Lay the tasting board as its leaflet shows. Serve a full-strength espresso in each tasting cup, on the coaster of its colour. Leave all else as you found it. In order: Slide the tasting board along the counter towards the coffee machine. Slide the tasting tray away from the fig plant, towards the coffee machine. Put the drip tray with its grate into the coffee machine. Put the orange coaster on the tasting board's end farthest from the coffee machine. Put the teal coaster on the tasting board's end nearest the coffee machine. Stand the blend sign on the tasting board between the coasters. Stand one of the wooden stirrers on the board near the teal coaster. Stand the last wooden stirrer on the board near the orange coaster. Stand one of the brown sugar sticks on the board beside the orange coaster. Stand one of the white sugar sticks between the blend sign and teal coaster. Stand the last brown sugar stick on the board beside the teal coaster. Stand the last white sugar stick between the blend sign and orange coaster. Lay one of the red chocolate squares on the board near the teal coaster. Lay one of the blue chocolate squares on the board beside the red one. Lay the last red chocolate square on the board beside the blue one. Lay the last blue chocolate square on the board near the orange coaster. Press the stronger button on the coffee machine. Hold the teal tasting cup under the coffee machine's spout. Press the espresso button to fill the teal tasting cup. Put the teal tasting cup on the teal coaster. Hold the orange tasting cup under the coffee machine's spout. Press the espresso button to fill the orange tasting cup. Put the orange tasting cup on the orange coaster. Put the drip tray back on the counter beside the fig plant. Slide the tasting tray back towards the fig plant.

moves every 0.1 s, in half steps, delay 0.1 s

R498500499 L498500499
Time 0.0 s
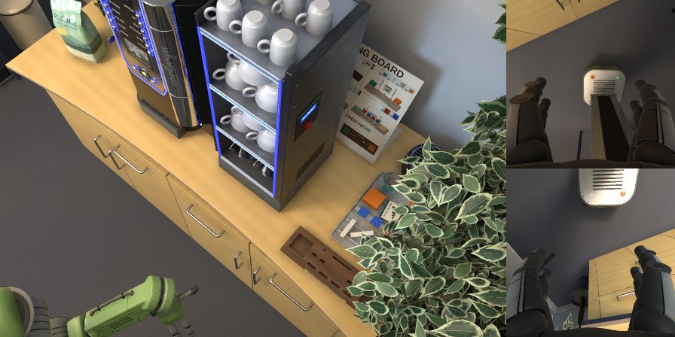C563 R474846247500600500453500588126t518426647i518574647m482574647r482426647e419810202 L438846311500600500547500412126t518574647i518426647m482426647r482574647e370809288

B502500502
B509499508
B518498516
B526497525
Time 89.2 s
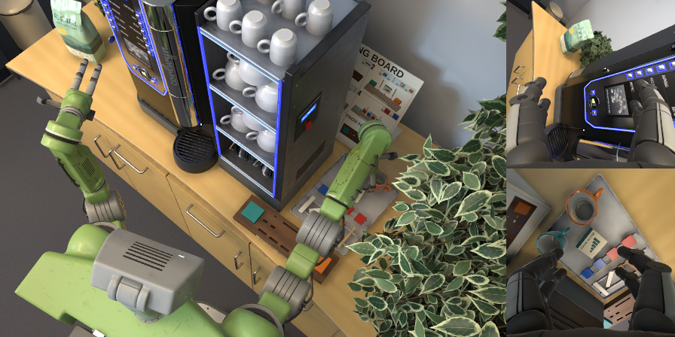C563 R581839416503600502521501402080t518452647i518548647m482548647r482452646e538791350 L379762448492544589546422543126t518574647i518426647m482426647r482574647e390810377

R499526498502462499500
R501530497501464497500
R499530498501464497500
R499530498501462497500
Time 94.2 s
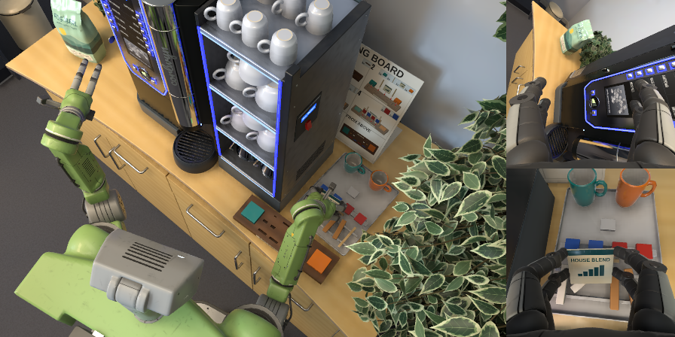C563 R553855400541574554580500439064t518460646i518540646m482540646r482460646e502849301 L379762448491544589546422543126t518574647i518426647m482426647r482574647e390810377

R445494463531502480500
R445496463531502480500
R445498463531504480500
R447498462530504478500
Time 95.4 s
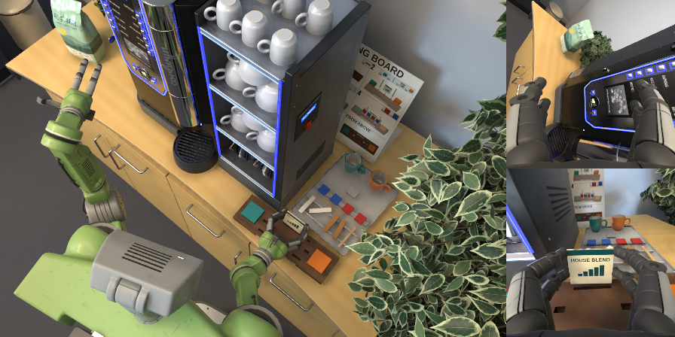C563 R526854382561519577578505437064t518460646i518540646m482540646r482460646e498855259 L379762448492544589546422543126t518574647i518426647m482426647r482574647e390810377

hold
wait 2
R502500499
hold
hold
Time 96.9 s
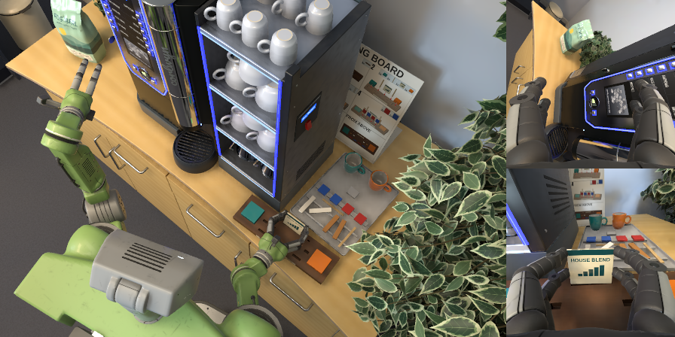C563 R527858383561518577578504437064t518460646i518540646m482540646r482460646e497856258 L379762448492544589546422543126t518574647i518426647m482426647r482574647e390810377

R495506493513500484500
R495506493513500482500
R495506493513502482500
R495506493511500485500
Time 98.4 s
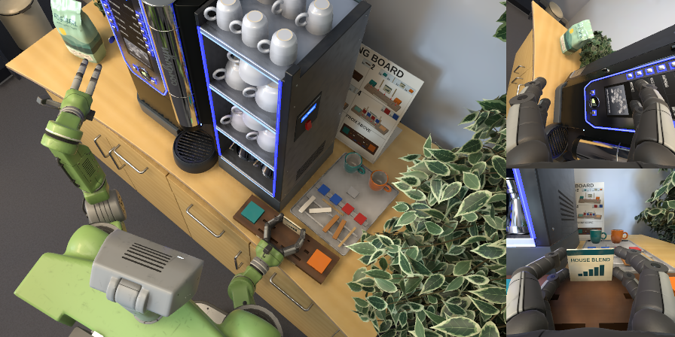C563 R525859381563495578578499437069t518458646i518543647m482543647r482458646e499857257 L379762448492544589546422543126t518574647i518426647m482426647r482574647e390810377

Rt500491500i500509500m500510500r500489500
Rm500508500r500488500
Rr500491500
Rr500495500
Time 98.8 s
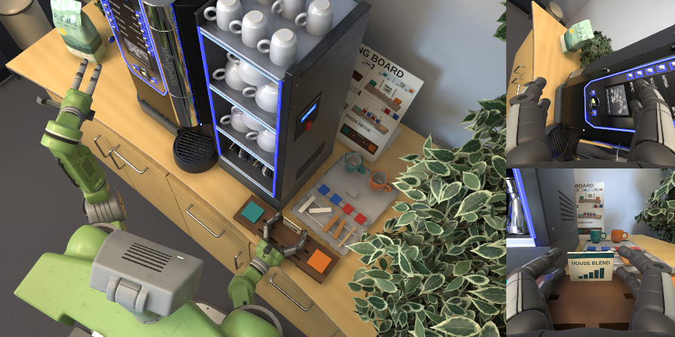C563 R525859381563495578578499437087t518449646i518551647m482552647r482446647e499857257 L379762448492544589546422543126t518574647i518426647m482426647r482574647e390810377

hold
R499500496r500499500
R493494488r500501500
R488486479r500502500
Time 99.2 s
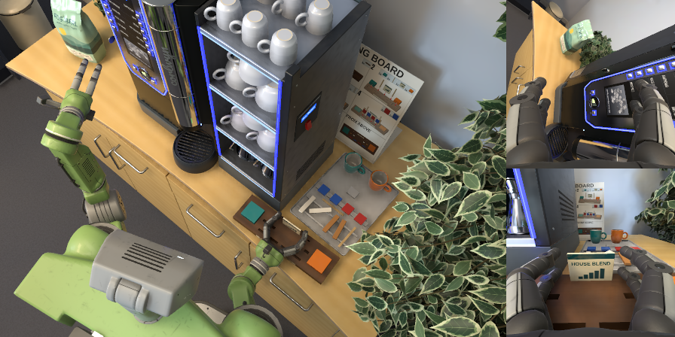C563 R525859380563495578578499437087t518449646i518552647m482552647r482444647e500857256 L379762448492544589546422543126t518574647i518426647m482426647r482574647e390810377

R481478473r500503500
R479476474r500503500
R487484482r500503500
hold
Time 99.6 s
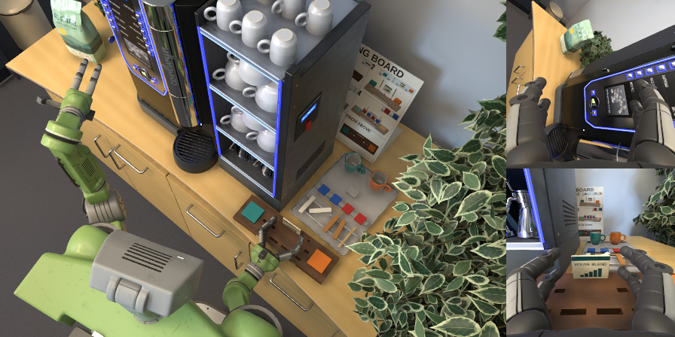C563 R521855375563495578578499437087t518448646i518552647m482552647r482447647e503855253 L379762448492544589546422543126t518574647i518426647m482426647r482574647e390810377

hold
hold
R506490498495500504500t500505500i500495500m500494500r500506500
R510478498489500511500t500511500i500489500m500489500r500511500
R516466496484502515500t500510500i500488500m500488500r500512500
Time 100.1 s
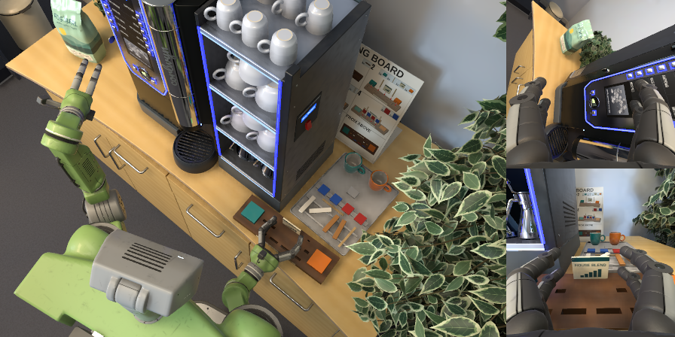C563 R522853376563500578578499437077t518454646i518547647m482547647r482453647e503855253 L379762448492544589546422543126t518574647i518426647m482426647r482574647e390810377

R518460497479502519500t500507500i500488500m500488500r500512500
R523458498476502522500t500504500i500488500m500488500r500512500
R527456498473502525500t500505500i500488500m500488500r500512500
R530462500471502526500t500510500i500488500m500488500r500512500
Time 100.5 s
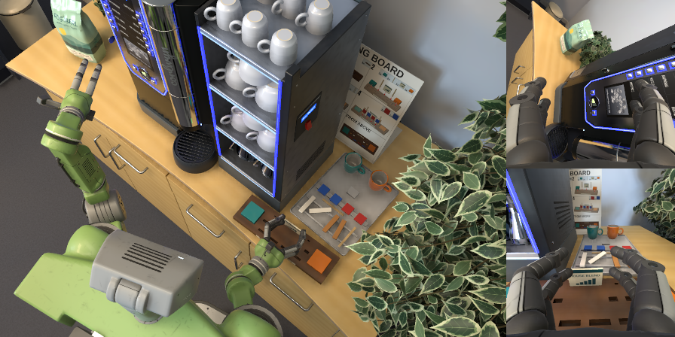C563 R526846375563519575577500436057t518461646i518534647m482534647r482466647e499853256 L379762448492544589546422543126t518574647i518426647m482426647r482574647e390810377

R532474501471500526500t500512500i500488500m500488500r500512500
R539486502471500526500t500512500i500488500m500488500r500512500
R546496502471502524500t500512500i500494500m500495500r500505500e481498575
R548506503471502524500t500510500i500495500m500495500r500505500e493498584
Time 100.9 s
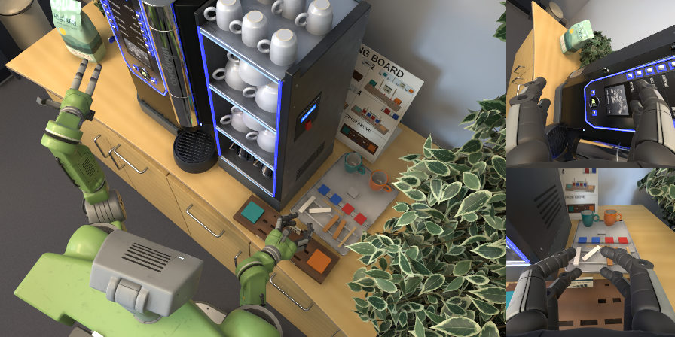C563 R535843376556549567576501435026t518477647i518519647m482519647r482481647e493852269 L379762448492544589546422543126t518574647i518426647m482426647r482574647e390810377

R550512503471502526500t500506499i500489497m500489497r500511497
R552514502471502526500t500501500i500498500m500498500r500502500
R552516502471502524500t500504499i500495498m500495498r500504498
R553514504471502524500t500511496i500488495m500488495r500512495
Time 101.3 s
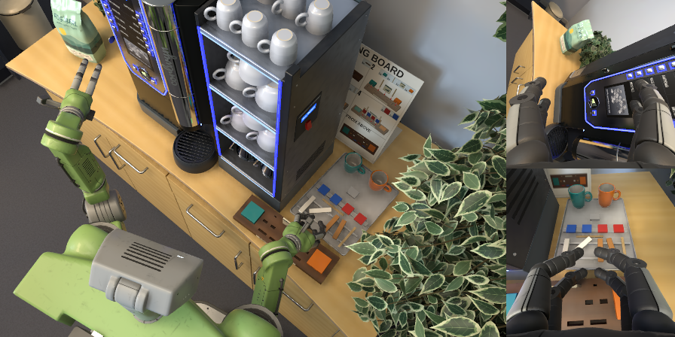C563 R544846377547569555575501434015t518483646i518513646m482514646r482486646e496849287 L379762448492544589546422543126t518574647i518426647m482426647r482574647e390810377

R553514504471502526500t501500500i500501500m500500501r500501500
R552516502473502525500t500497502i500507503m500506503r500494503
R552516502473502525500i500509503
R553516504471502524500
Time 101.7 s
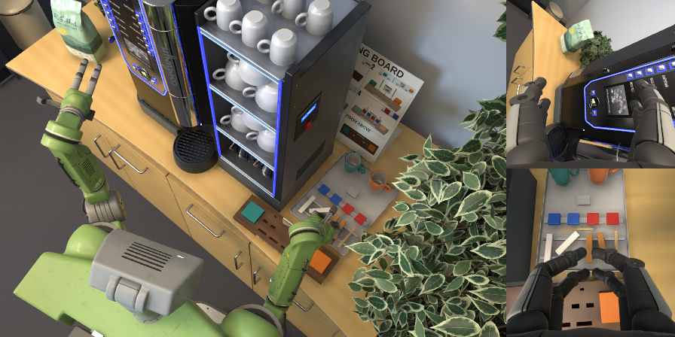C563 R555850378533587538575501433013t518485646i518513646m482513646r482487646e506841301 L379762448492544589546422543126t518574647i518426647m482426647r482574647e390810377

R553516504471502524500m500502500
R553516504471502526500
R553516504473502525500
R548516503476502522500
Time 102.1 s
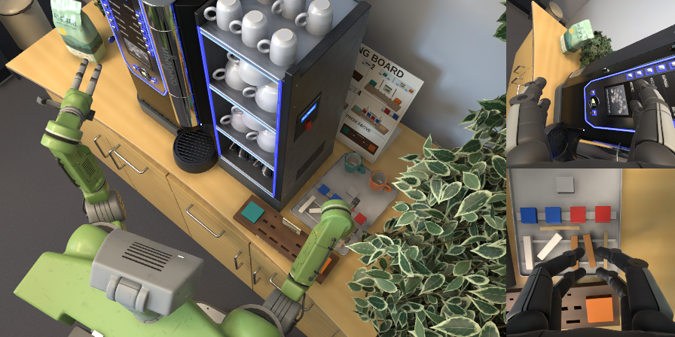C563 R566854378515597517574501432016t518484647i518516646m482516647r482484647e518828314 L379762448492544589546422543126t518574647i518426647m482426647r482574647e390810377

R543516501477502519500
R532512501482500515500
R525508497487500511500
R512504498493500505500
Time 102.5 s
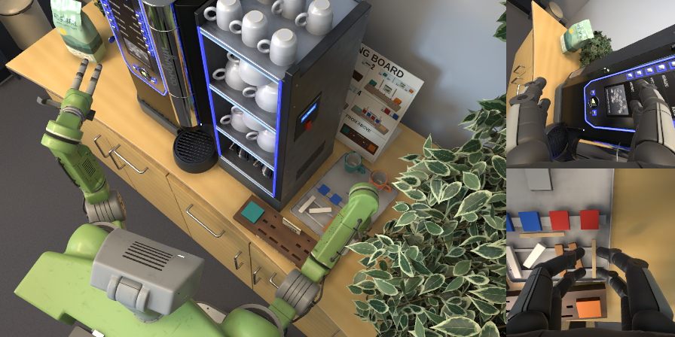C563 R574858379501600502573500432016t518484647i518516646m482516647r482484647e527819322 L379762448492544589546422543126t518574647i518426647m482426647r482574647e390810376

hold
hold
hold
R499514498
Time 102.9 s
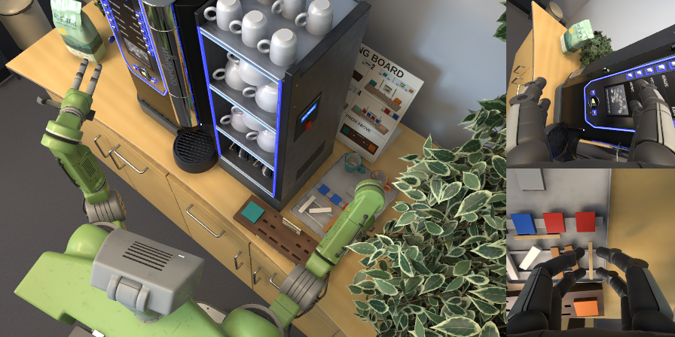C563 R575858379500600500573500432016t518484647i518516646m482516647r482484647e528818322 L379762448492544589546422543126t518574647i518426647m482426647r482574647e390810376

R501530497500502500500
R501536497
R499532496
R499526496
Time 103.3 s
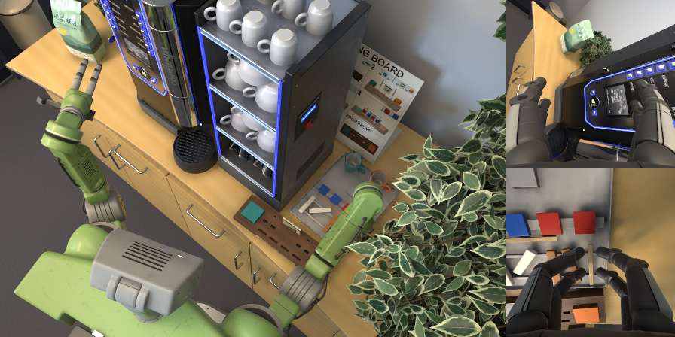C563 R575864379500600500572500431016t518484647i518516646m482516647r482484647e527823322 L379762448491544589546422543126t518574647i518426647m482426647r482574647e390810376

R499520496
R499510498
hold
hold
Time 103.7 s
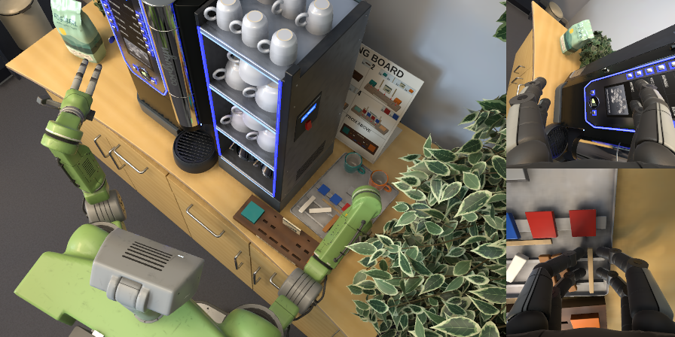C563 R575868379500600500572500431016t518484647i518516646m482516647r482484647e527825321 L379762448492544589546422543126t518574647i518426647m482426647r482574647e390810376

hold
Rt500505500i500496500m500495500r500506500
hold
Rt500506500i500496500m500495500r500506500
Rt500505500i500496500m500495500r500506500
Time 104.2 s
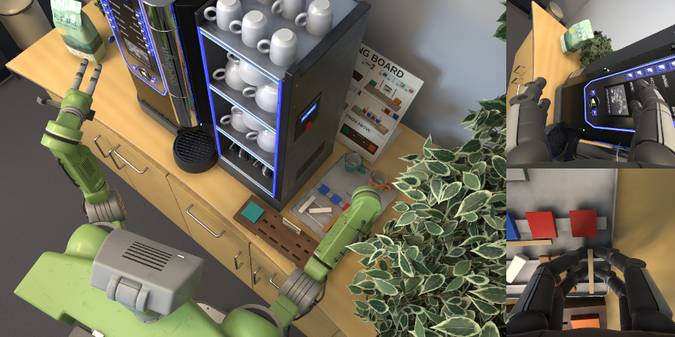C563 R575868379500600500572500431007t518489647i518512646m482512647r482489647e527825321 L379762448492544589546422543126t518574647i518426647m482426647r482574647e390810376

Rt500506500i500496501m500499500r500501500
Rt500504498i500494498m500493497r500507497
Rt500509494i500484492m500484492r500516492
Rt500515491i500476486m500476487r500524487
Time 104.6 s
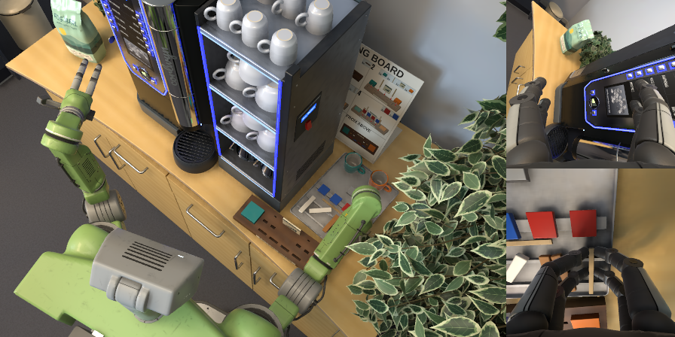C563 R575868379500600500572500431004t518491647i518511647m482510646r482491647e527825321 L379762448492544589546422543126t518574647i518426647m482426647r482574647e390810376

R499490498502500499500t500516491i500477487m500476487r500524486
R495474498i500478489r500524487
R482466496507498495500i500479489m500477488
R462466495513498489500
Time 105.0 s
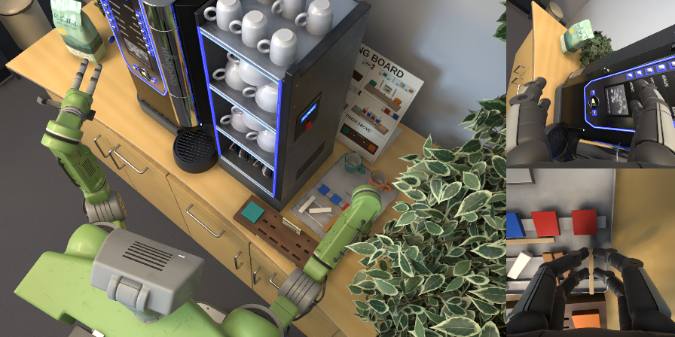C563 R572863379503600504573500432002t518492646i518510646m482510646r482492646e525824320 L380762448491544589546422543126t518574647i518426647m482426647r482574647e390810376

R444468493519498482500
R433466491524496478500
R424464492525496476500
R420462492527496475500
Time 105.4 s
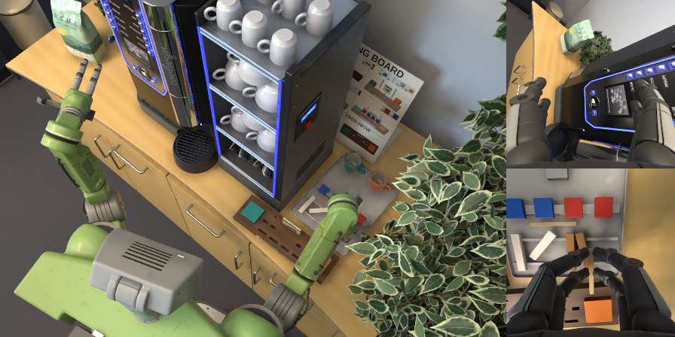C563 R560856378518597519574500433002t518492646i518510646m482510646r482492646e512832309 L379762448491544589546422543126t518574647i518426647m482426647r482574647e390809376

R420464492528496477500
R422464491528496477500
R423466495527496475500
R426470496526494473500
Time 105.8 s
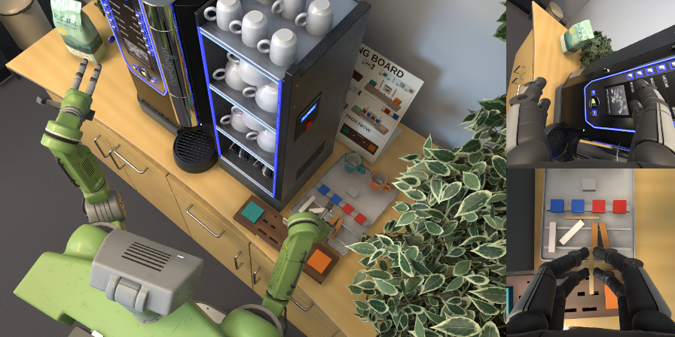C563 R543848377534585539576499435002t518492646i518510646m482510646r482492646e500841296 L379762448491544589546422543126t518574647i518426647m482426647r482574647e390810377

R431476498526494473500
R438482504526494473500
R444490510524492472500
R452496516521490471500
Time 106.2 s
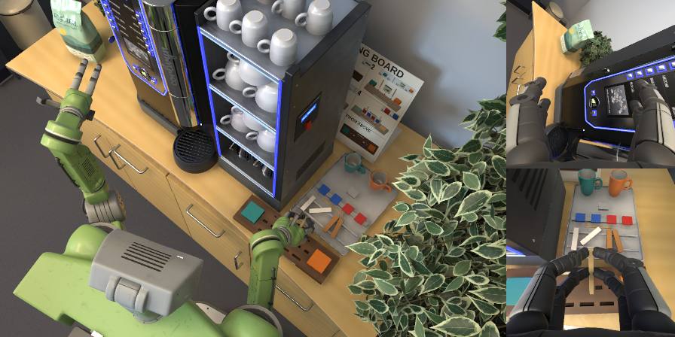C563 R528843379550565557579493439002t518492646i518510646m482510646r482492646e495848283 L379762448491544589546422543126t518574647i518426647m482426647r482574647e390810377

R458504520521490471500
R461508521523490470500
R462508523522490468500
R460508526522492468500
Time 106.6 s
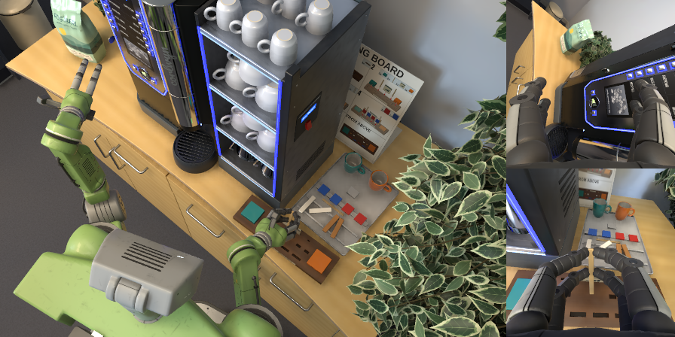C563 R521843384557546568580485442002t518492646i518510646m482510646r482492646e496852275 L379762448492544589546422543126t518574647i518426647m482426647r482574647e390810377

R463510531521494471500
R464514539521498475500
R469516542518502480500
R475518537513504489500
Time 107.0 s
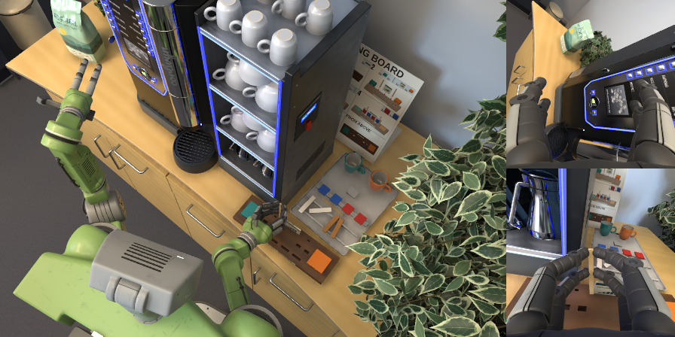C563 R514846393563524574577479440002t518492646i518510646m482510646r482492646e496856277 L379762448491544589546422543126t518574647i518426647m482426647r482574647e390810377

R484516525509504495500
hold
hold
R502498495500498500500
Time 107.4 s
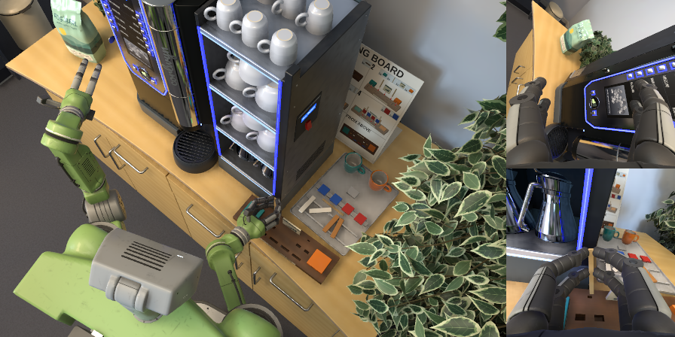C563 R511848396565519573576479438002t518492646i518510646m482510646r482492646e495856280 L379762448492544589546422543126t518574647i518426647m482426647r482574647e390810377

hold
Re501478497
Re499478498
Re500486500
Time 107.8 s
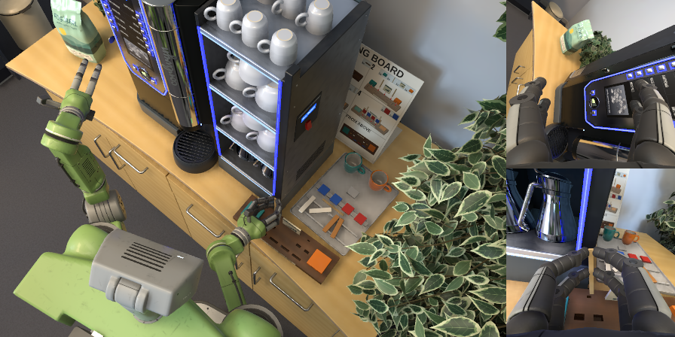C563 R512848396565520574576479439002t518492646i518510646m482510646r482492646e496855279 L379762448492544589546422543126t518574647i518426647m482426647r482574647e390810377

Ri500478488r500523488
hold
R501500497
R501506497
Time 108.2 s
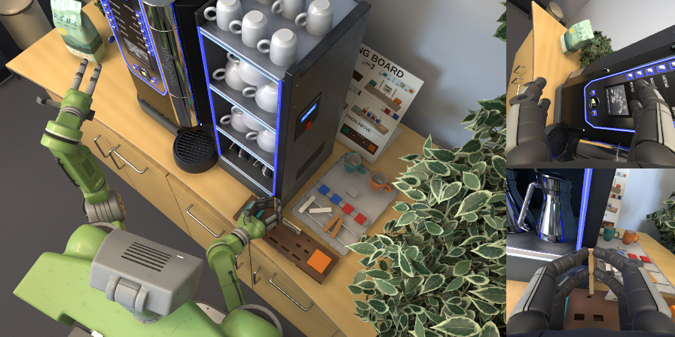C563 R512848396565519574576479439002t518492646i518510646m482510646r482492646e496855279 L379762448492544589546422543126t518574647i518426647m482426647r482574647e390810377

R501516497501500502500
R501520497
R501516497
R500508500
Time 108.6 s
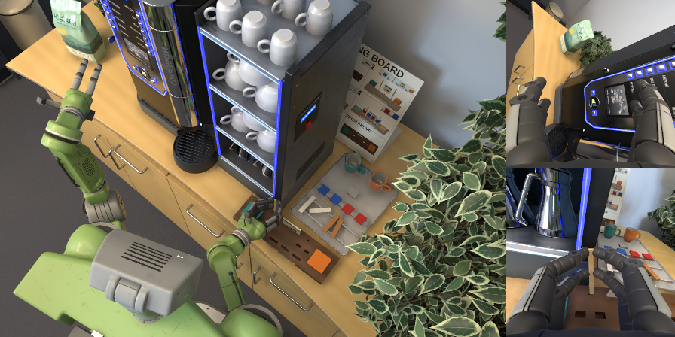C563 R512851396565520574576480439002t518492646i518510646m482510646r482492646e496855278 L379762448492544589546422543126t518574647i518426647m482426647r482574647e390810377

R500504504
R501502502505500502500
R502500493516498503500
R501500485524498502500
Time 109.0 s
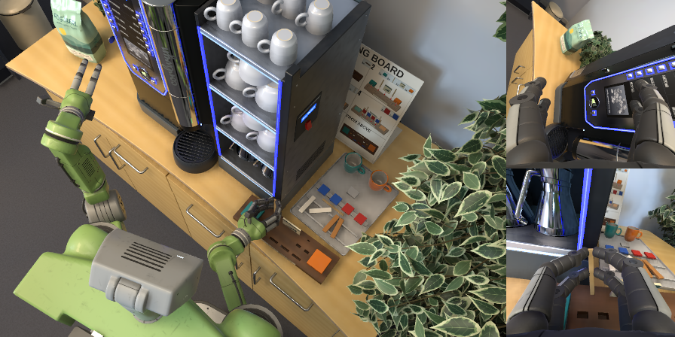C563 R512852396564515575577485438002t518492646i518510646m482510646r482492646e496855278 L379762448492544589546422543126t518574647i518426647m482426647r482574647e390810377

R502502482527498503500
R502504482525498503500
R503506484525498503500
R501506487520498503500
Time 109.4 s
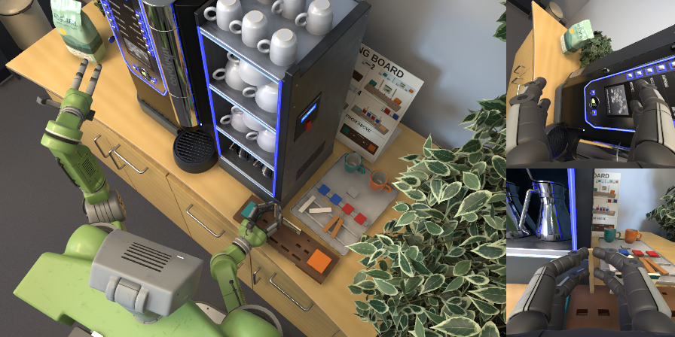C563 R512853393563503578578498437002t518492646i518510646m482510646r482492646e498856272 L379762448492544589546422543126t518574647i518426647m482426647r482574647e390810377

R500506489513500501500
R502506493
hold
R501500497502500499500
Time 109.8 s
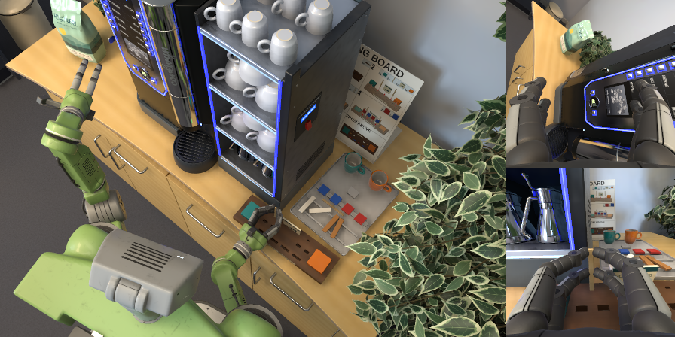C563 R512854392563500578578501437002t518492646i518510646m482510646r482492646e499857271 L379762448492544589546422543126t518574647i518426647m482426647r482574647e390810377

hold
hold
Rt500508497i500488495m500488495r500512495
Rt500499500i500499500m500499500r500501500
Ri500501500m500501500r500499500
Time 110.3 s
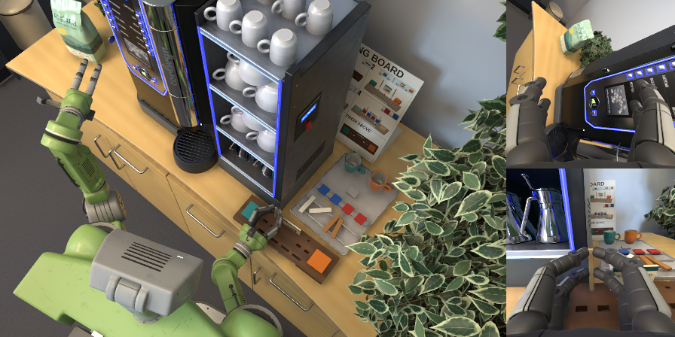C563 R512854392563500578578501437003t518491646i518510646m482510646r482491647e499857271 L379762448492544589546422543126t518574647i518426647m482426647r482574647e390810377

Rt500499500i500501500m500501500r500499500
Rt500499499i500502499m500502499r500499499
Rt500498499i500502499m500502499r500498499
Rt500492500i500508500m500508500r500490500
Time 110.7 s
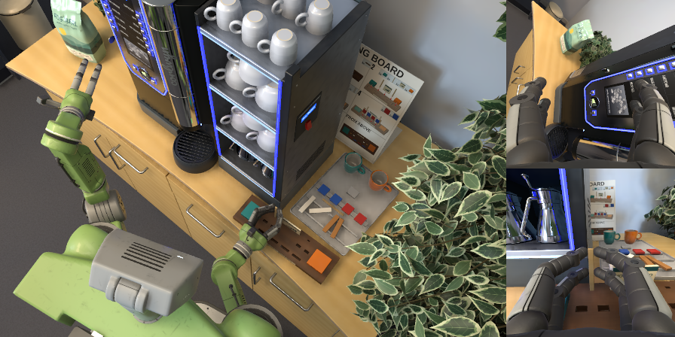C563 R512854392563500578578501437008t518489646i518513646m482513646r482489646e499857271 L379762448492544589546422543126t518574647i518426647m482426647r482574647e390810377

hold
Rt500494501i500505501m500505501r500494501
Rr500498500
R497494493
